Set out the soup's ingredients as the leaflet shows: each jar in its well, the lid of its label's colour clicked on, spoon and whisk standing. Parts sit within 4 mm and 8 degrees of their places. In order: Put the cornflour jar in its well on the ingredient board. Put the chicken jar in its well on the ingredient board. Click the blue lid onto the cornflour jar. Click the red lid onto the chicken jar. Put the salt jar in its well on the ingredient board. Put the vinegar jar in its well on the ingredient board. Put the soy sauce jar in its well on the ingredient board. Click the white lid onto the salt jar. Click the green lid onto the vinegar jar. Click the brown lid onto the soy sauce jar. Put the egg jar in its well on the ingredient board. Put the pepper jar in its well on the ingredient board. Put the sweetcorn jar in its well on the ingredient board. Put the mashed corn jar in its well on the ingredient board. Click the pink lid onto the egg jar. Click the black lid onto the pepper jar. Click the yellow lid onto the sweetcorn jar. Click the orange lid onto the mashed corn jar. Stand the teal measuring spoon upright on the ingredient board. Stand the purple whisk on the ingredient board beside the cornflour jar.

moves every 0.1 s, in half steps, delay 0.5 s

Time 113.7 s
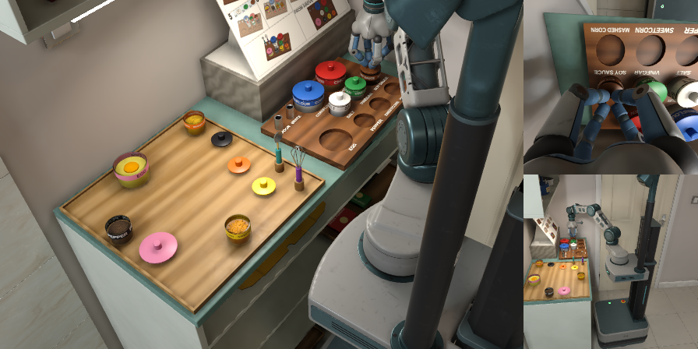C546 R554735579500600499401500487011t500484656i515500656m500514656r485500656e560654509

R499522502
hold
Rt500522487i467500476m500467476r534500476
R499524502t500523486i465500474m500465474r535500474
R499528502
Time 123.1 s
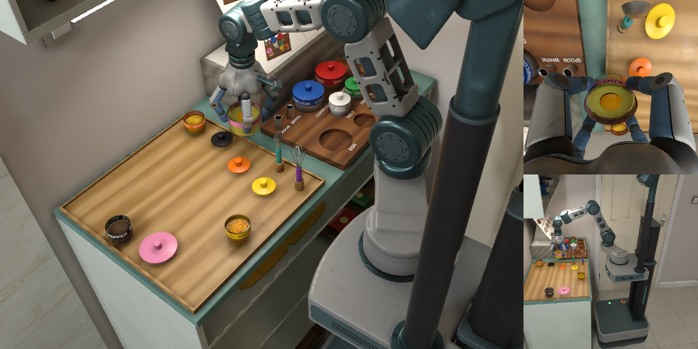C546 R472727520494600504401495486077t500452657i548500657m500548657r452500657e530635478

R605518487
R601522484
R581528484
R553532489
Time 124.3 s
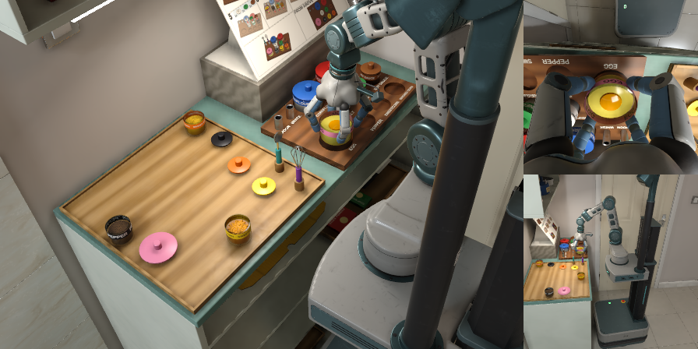C546 R525737518494600504401495486077t500452657i548500657m500548657r452500657e562630467

R500518500
R500520500
R500520500
hold
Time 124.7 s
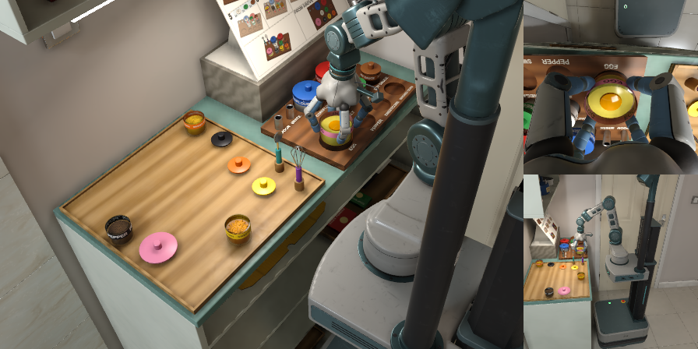C546 R525738518494600504401495486077t500452657i548500657m500548657r452500657e561630467

R501502498
hold
hold
R500504500t500510498i484500496m500484496r516500496
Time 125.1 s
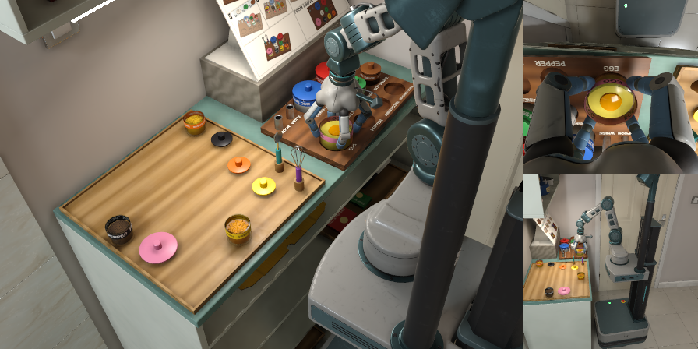C546 R525743518495600504401495486077t500452657i548500657m500548657r452500657e560631470

R500502500t500499500i501500500m500499500r501500500
Rt500498500i502500500m500502500r498500500
R500496500t500496500i504500500m500504500r496500500
R500474500t500492500i508500500m500508500r492500500
R497448498t500492501m500508500r492500500
R487422491t500496501m500505500r495500500
R470410483i502500500
R446416473
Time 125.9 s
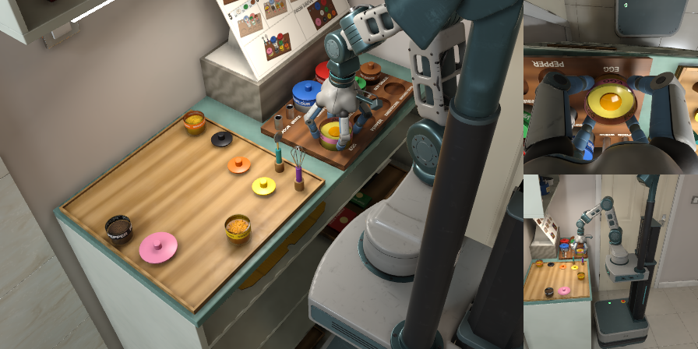C546 R525743518494600504401495486080t500450657i550500657m500550657r450500657e559631470

R427430462498500499500
R412446454
R406458449
R403468447497500498500
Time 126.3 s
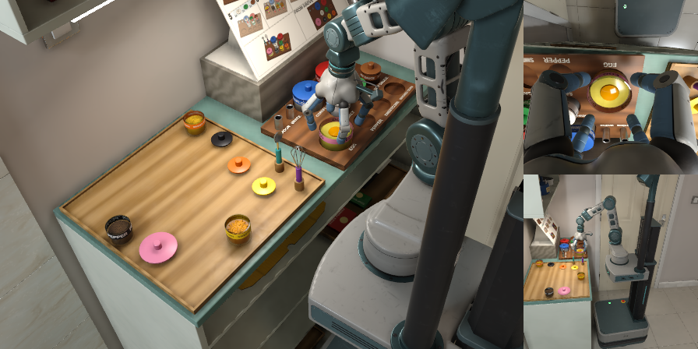C546 R524736518494600504401495486095t500443657i556500657m500557657r443500657e562629465

R401474449
R400482447
R400488447
R400494447497500500500
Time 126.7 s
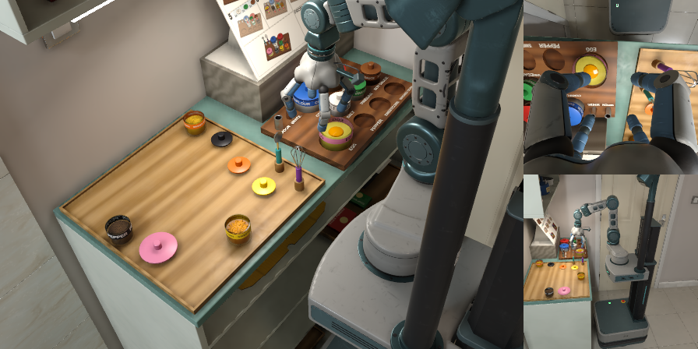C546 R510718510495600504401495487095t500443658i557500657m500557657r443500657e562628460

R400500447
R401506446498498499500e423514514
R401510446498498499500
R404516448498500499500
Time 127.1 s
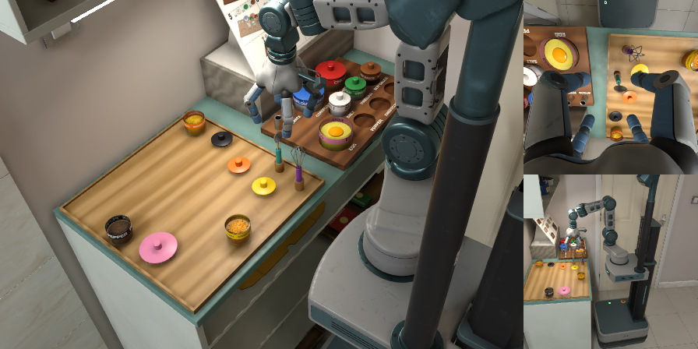C546 R492712500496600503401497487095t500443658i557500657m500557657r443500657e553628462

R401520449
R401522449
R403522450497500500500
R401522449
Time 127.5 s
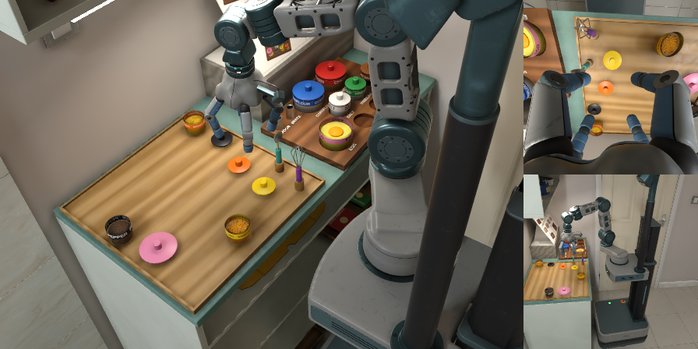C546 R468712487497600502401497487095t500443658i557500657m500557657r443500657e537629465

R403522447
R403522447500498500500
R403522447
R401524449500500500500
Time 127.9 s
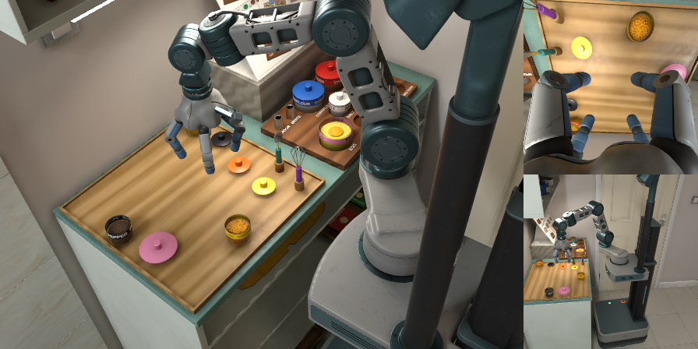C546 R448715476498600502401499487095t500443658i557500657m500557657r443500657e518633464

R404522448
R406524449499500502500
R412530454e418554473
R437538467e441546479
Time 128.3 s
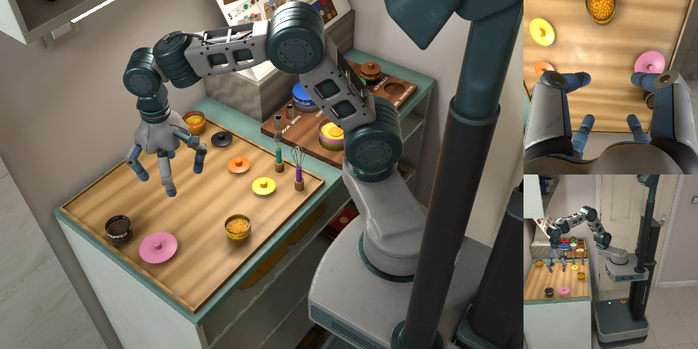C546 R428720465500600500401500487095t500443658i557500657m500557657r443500657e498639461

R466540483
R487526493
hold
hold
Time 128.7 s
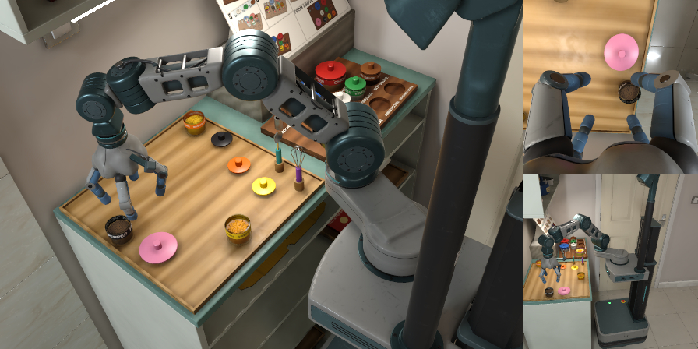C546 R407725454500600500401500487095t500443658i557500657m500557657r443500657e478648455

hold
hold
R499512502t500506500i494500500m500494500r506500500
R499524502t500512500i488500500m500488500r512500500
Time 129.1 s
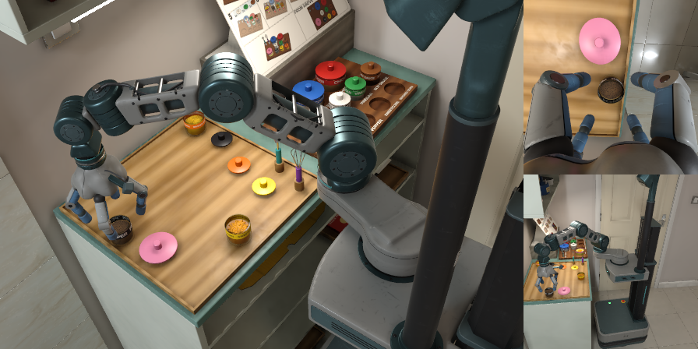C546 R398732449500600499401500487095t500443658i557500657m500557657r443500657e469655452

R499532502t500512500i488500500m500488500r512500500
R500534500t500503499i495500499m500495499r505500499
R500534500t500513496i480500495m500480495r520500495
R502532501t500505499i495500499m500494499r506500499
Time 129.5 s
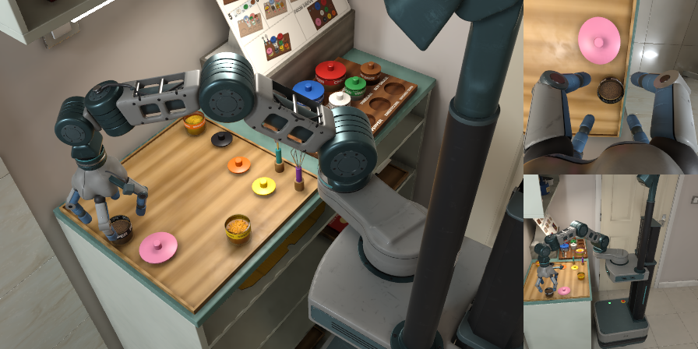C546 R398732449500600499401500487095t500443658i557500657m500557657r443500657e469655452

R502524501t500513498i483500496m500483496r517500496
R500518500t500495502i507500502m500507502r493500502
R500510500i507500503
Rt500492502i509500503m500510503r490500503
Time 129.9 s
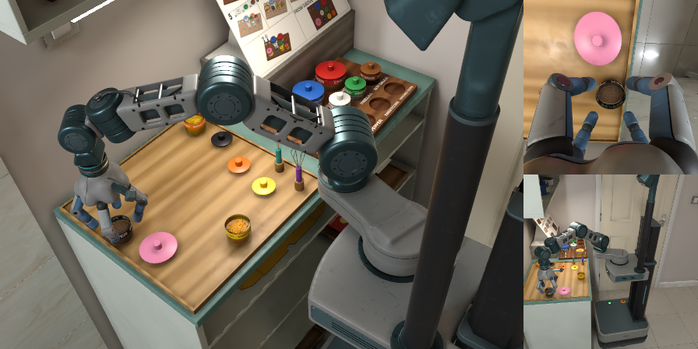C546 R398738449500600499401500487073t500454657i547500657m500547657r453500657e468657452

Rt500497500i504500501m500504501r496500501
Ri501500500
hold
Rt500511500i488500500m500488500r511500500
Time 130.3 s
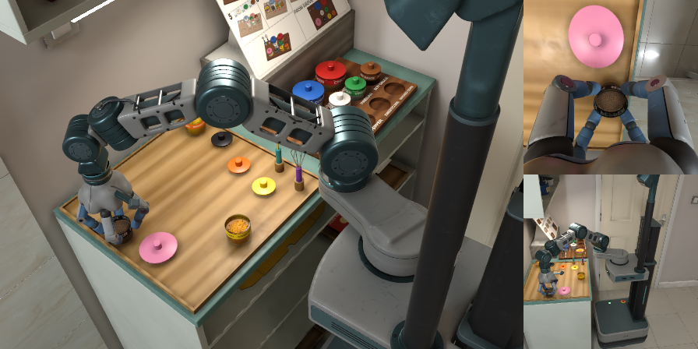C546 R398744449499600499401499487053t500463656i536500655m500535655r465500655e467658452

R500500500
Rt500507500i497500500m500494500r507500500
Rt500506498i488500496m500488496r511500497
Rt500516493i472500487m500473487r526500488
Rt500525488i459500478m500460478r539500479
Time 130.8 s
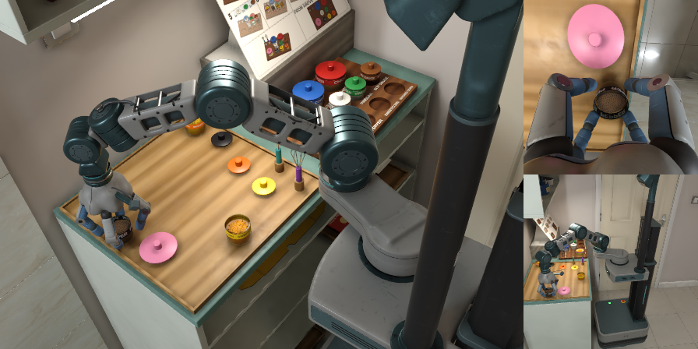C546 R398744449500600499401500487069t500456657i544500658m500544657r456500657e467658452

R505488504t500525488i460500478m500461478r538500479
R511470508i460500478m500461478r538500479
R528456523
R551450542
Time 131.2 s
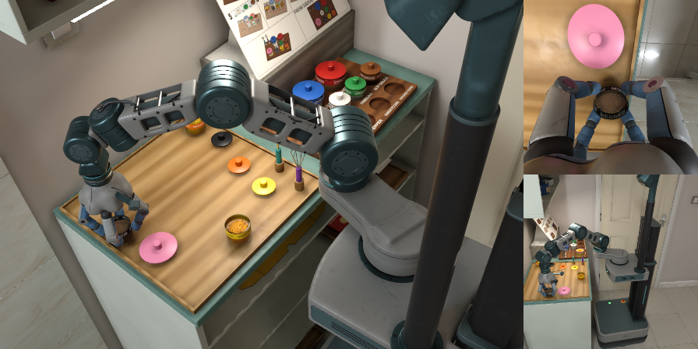C546 R398744449500600499401500487052t500464657i536500658m500536658r465500657e467658452

R571454559
R584464565
R585472567
R587474568e577470536
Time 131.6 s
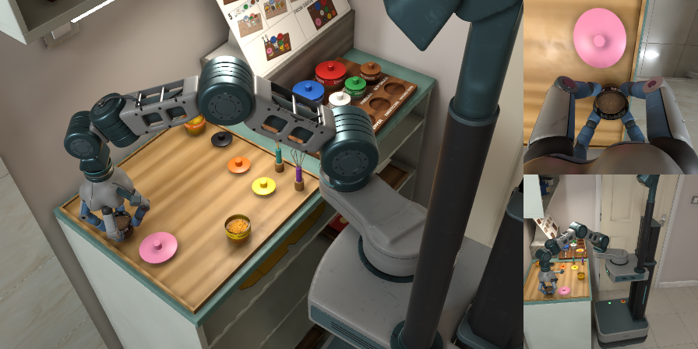C546 R400741451499600499401499487049t500466656i534500657m500534657r466500657e469657452

R586474569e577472533
R586474569e575472529
R586474569e574474527
R587476568e574478524
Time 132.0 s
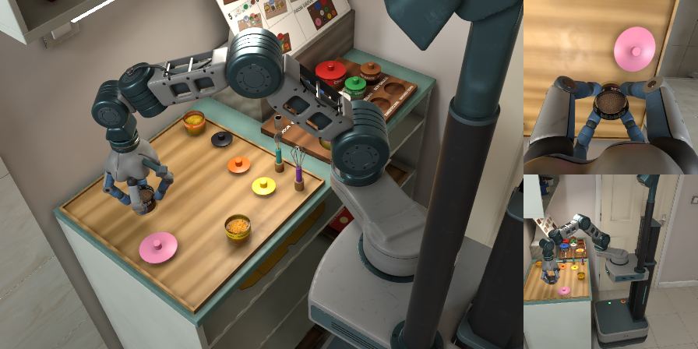C546 R415732463499600500401499487049t500466656i534500657m500534657r466500657e482648459

R588476569
R587476568
R587476568
R587476568
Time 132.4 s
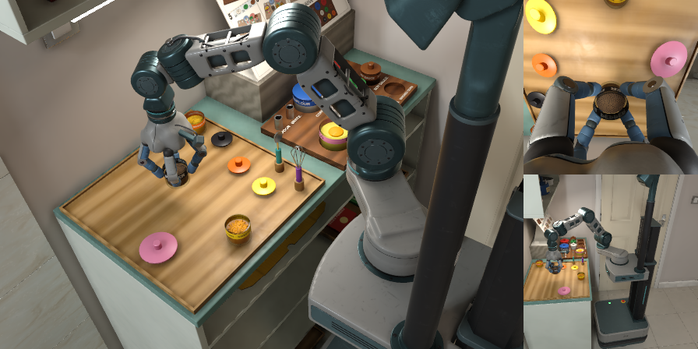C546 R432727477499600500401499487049t500466656i534500657m500534657r466500657e499641466

R589480564
R591484561
R595486559
R597488558
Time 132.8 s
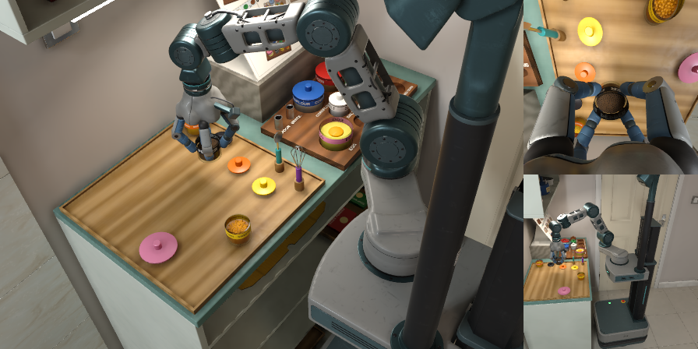C546 R451722492499600499401499486049t500466656i534500657m500534657r466500657e515636470

R597494553
R600498550
R603502545
R606504542
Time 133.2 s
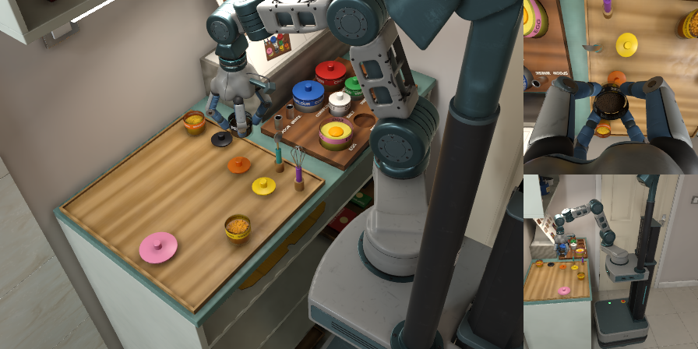C546 R470718505499600499401499486049t500466656i534500657m500534657r466500657e529633472

R605508539m501460478
R603510538e551502498
R605514536
R606518535m501461477r538500478
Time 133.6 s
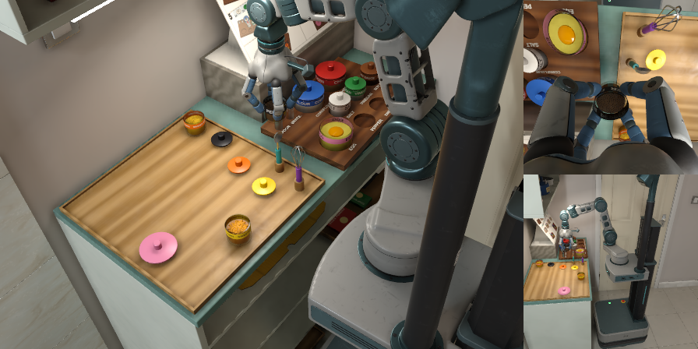C546 R491718516499600499401499486049t500466656i534500657m500534657r466500657e542631472

R603526532
R601532531
R592544530m501461478
R580558526m501461478
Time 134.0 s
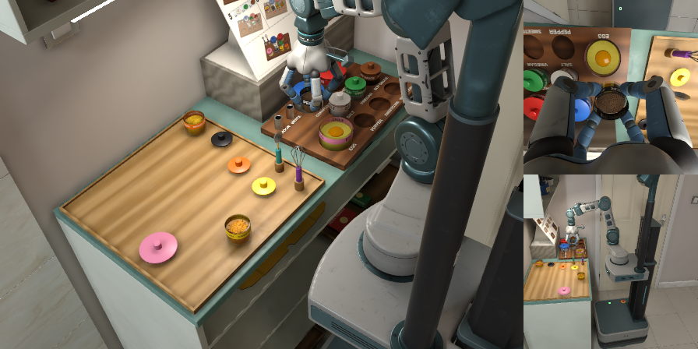C546 R510719524499600499401499486049t500466656i534500657m500534657r466500657e554631471

R558560519m501461478
R532552511m501461478
R510536503m501461478
Rm501461478
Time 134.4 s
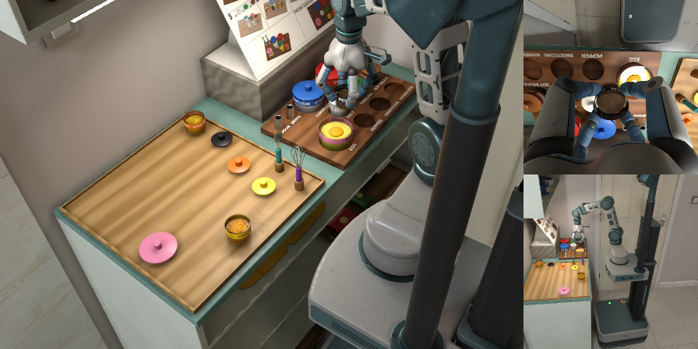C546 R535726532499600499401499487049t500466656i534500657m500534657r466500656e562631472

R500502500m501461478
Ri460500477m501461477
Rm502461477
R498500499m502461477
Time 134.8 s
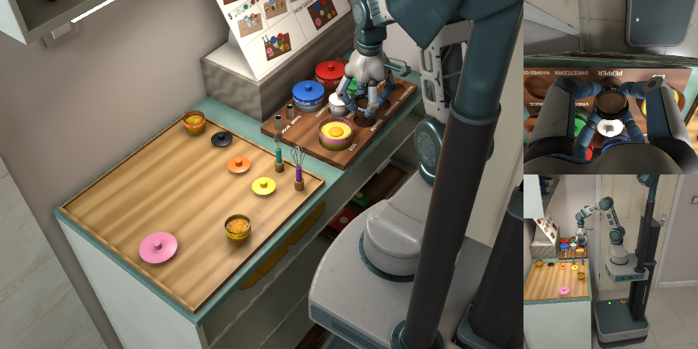C546 R545738535499600499401499487049t500466656i534500657m500534657r466500656e565634477

R498506499m502461478
R498512499m502461478
R500518500m502461477
R500518500m502461477
R500520500m502461477
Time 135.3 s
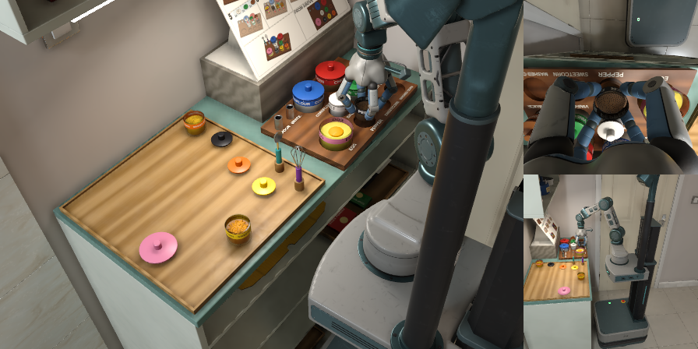C546 R545739535500600499401499487049t500466656i534500657m500534657r466500656e565634478

R500520500m502461477
R500514500m502461477
Rm502461477
Rm502461478
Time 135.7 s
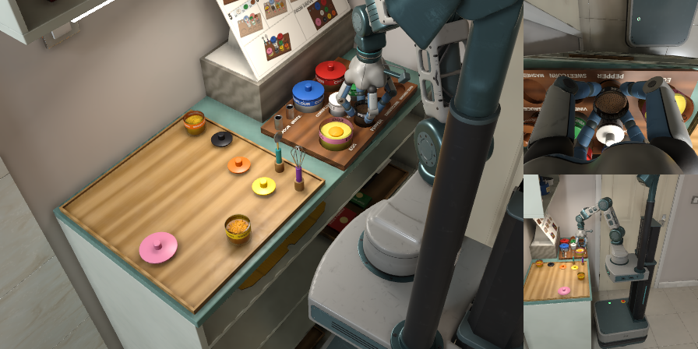C546 R545742535500600499401499487049t500466656i534500657m500534657r466500656e564635479

Rm502461478
Rm502461478
Rt500513495i478500491m501479491r521500491
Rt500499500i501500500m500500499r501500500
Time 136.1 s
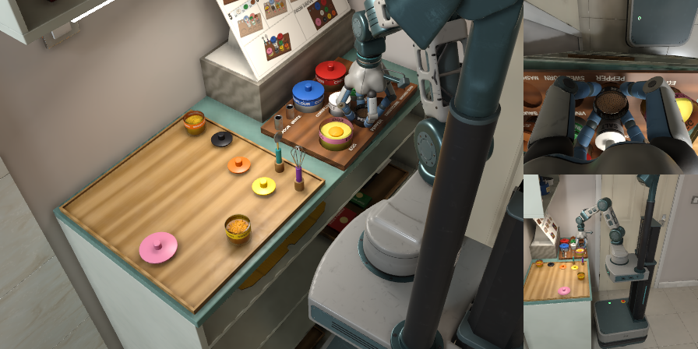C546 R545745535499600499401499487049t500466656i534500657m500534657r466500656e563636481

R500500500t500498500i502500500m500502500r498500500
Rt500496500i504500500m500504500r496500500
R500486500t500494500i506500500m500506500r493500500
R500460500t500493501i507500500m500507500r493500500
R496432492t500496501i505500500
R487410481m500503501r498500501
R471410462r499500501
R454426437
R443446422498500499500e511486437
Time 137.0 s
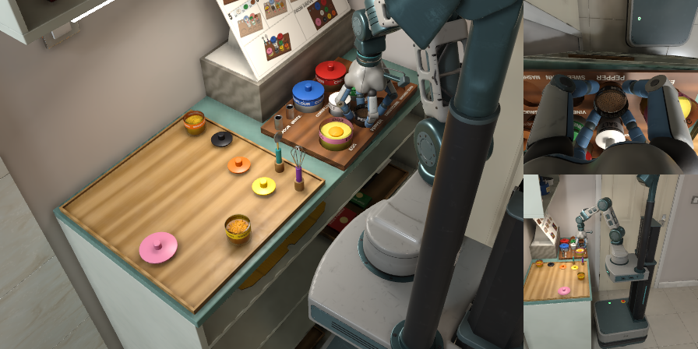C546 R545743535500600499401499487061t500460656i540500657m500540657r460500657e564636481

R437462413
R435470409
R432472409
R432474409
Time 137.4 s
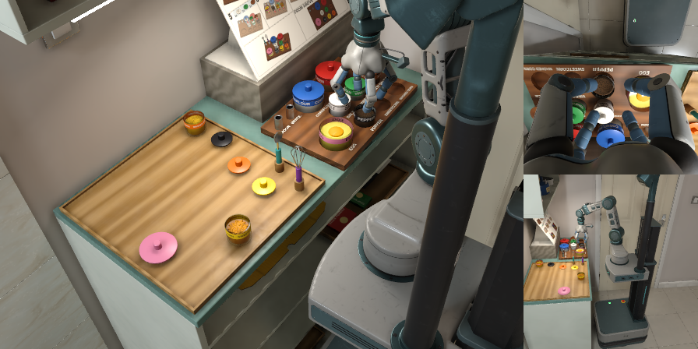C546 R541725530499600500401499487068t500457657i544500657m500544657r457500658e565631470

R434476408
R431482408
R427486410
R426494412
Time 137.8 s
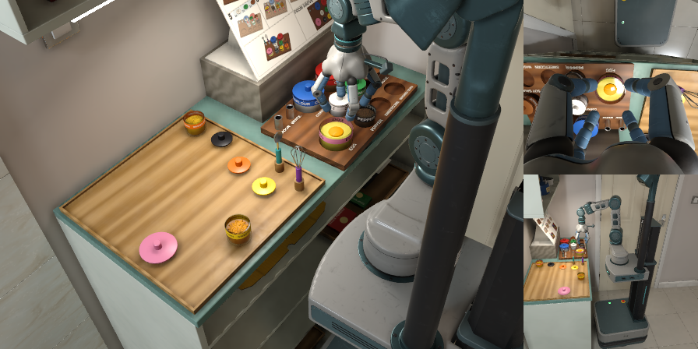C546 R530718514500600500401500487068t500457657i544500657m500544658r456500658e568628458

R422500414
R421506415
R418512416
R418518419
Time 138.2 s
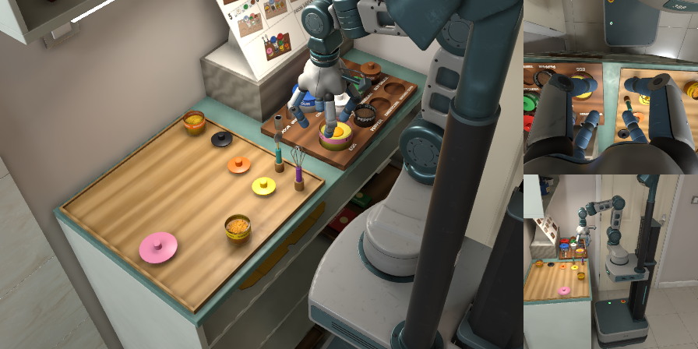C546 R516713495500600501401500487068t500457657i544500657m500544658r456500658e571628452

R416526422
R415530426
R414534428
R417542430
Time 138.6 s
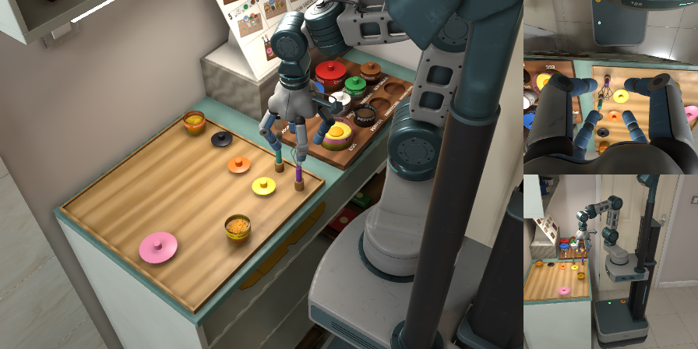C546 R498712475500600500401500487068t500457657i544500657m500544658r456500658e566628456

R422550434e406514484
R439556448
R465556470
R482544487
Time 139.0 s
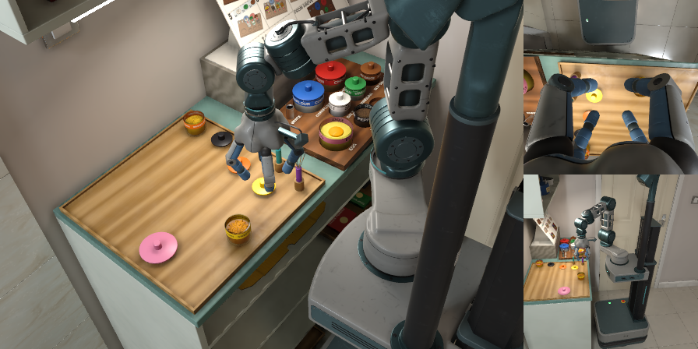C546 R480718459501600500401501487068t500457657i544500657m500544658r456500658e550628460

R495522496
hold
R500500500
hold
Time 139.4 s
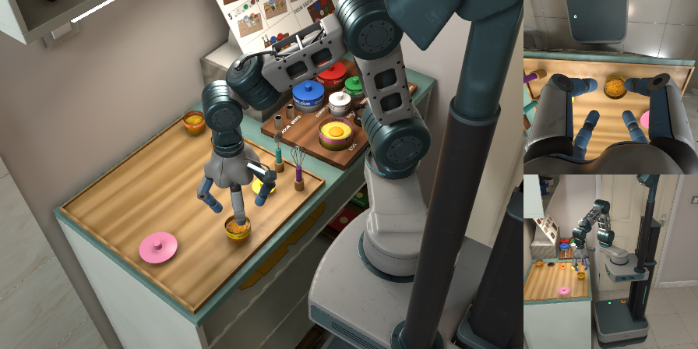C546 R466728447501600500401501487068t500457657i544500657m500544658r456500658e531630458

hold
hold
R500518500
R500536500
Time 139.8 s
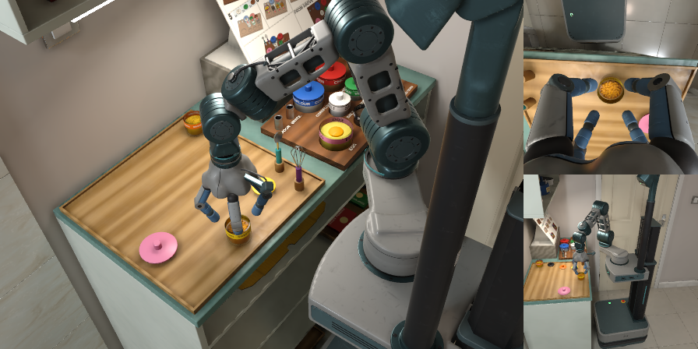C546 R465732446500600500401500487068t500457657i544500657m500544658r456500658e526631457

R501546498
R501544498
R502536501
R502524501
R500512500
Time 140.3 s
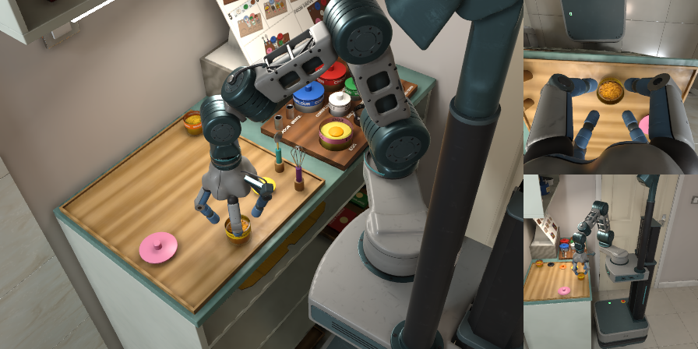C546 R465734446500600499401500487068t500457657i544500657m500544658r456500658e526632457

hold
hold
hold
Rt500505501i495500501m500494500r506500500
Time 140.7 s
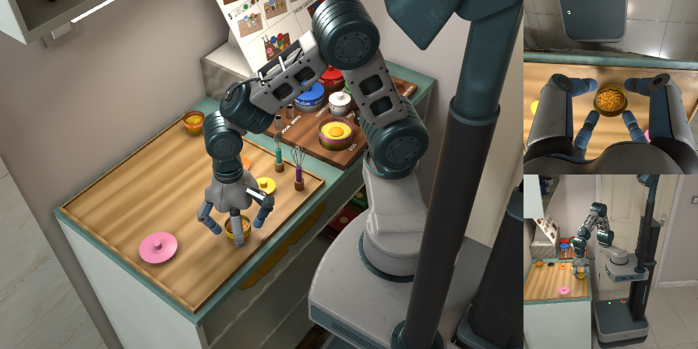C546 R465743446500600499401500487068t500457657i544500657m500544658r456500658e521633456

Rt500511501i489500501m500488500r512500500
Rt500510500i489500500r507500500
Rt500508498i488500497m500488497r512500497
Rt500516493i476500490m500474489r527500489
Rt500523489i467500483m500464482r536500482
R502496501t500520490i470500485m500468484r533500484
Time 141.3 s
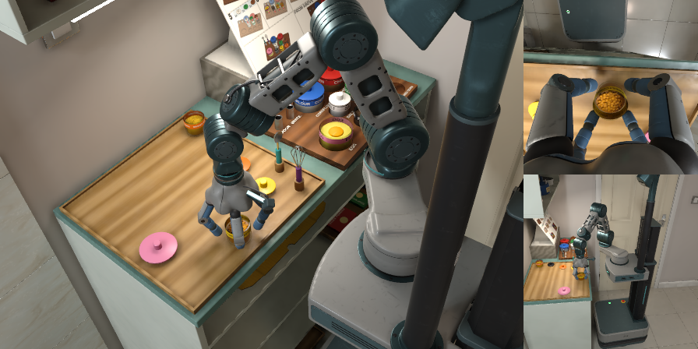C546 R465744446500600499401500487066t500458657i543500657m500543658r458500658e520634456

R502478501t500519491i471500486r531500484
R502454504i470500485m500467483r533500483
R509428511t500523490i465500481m500462479r538500479
R518410520t500525489i463500480m500460477r540500478
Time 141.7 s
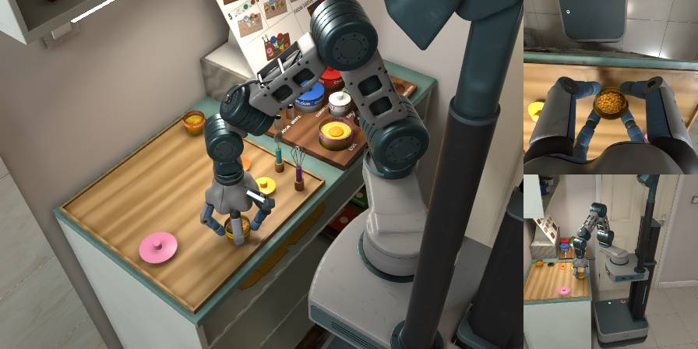C546 R465744446500600499401500487050t500466657i535500657m500535658r465500658e520634456

R530404534i462500479r540500477
R540410546m500459477
R553422560
R560434568
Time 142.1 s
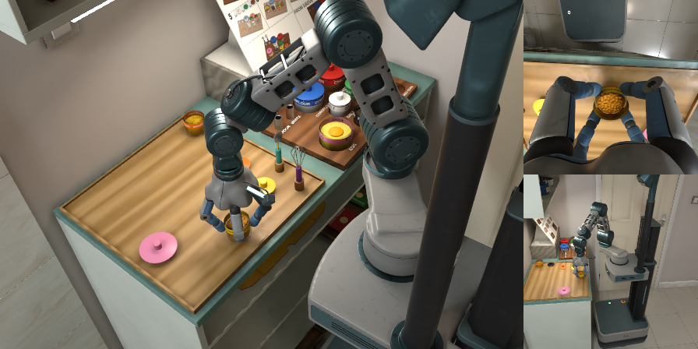C546 R465740446500600499401500487049t500466656i534500657m500535657r466500657e523632456

R567448575
R570460578
R572468582
R573474583
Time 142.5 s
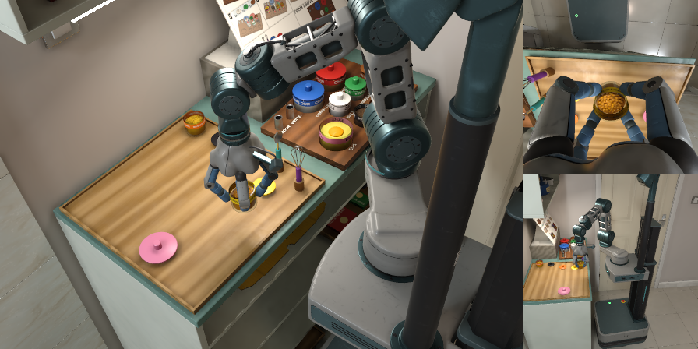C546 R470723451499600499401499487048t500467656i534500657m500534657r466500657e538629460

R575480584
R575486584
R574492586
R574498586
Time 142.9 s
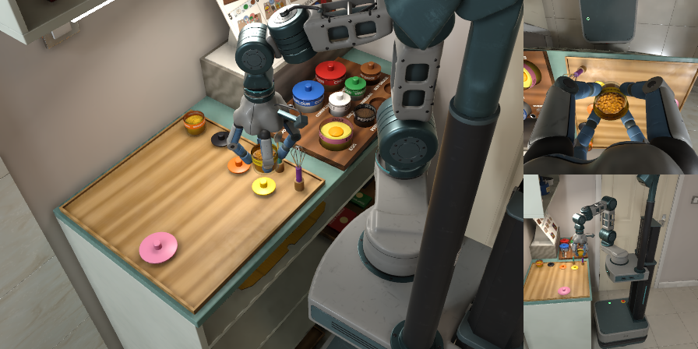C546 R484709468499600499401499487048t500467656i534500657m500534657r466500657e554628460

R575504584
R575510584m499459476
R574514586
R572518584e501502523
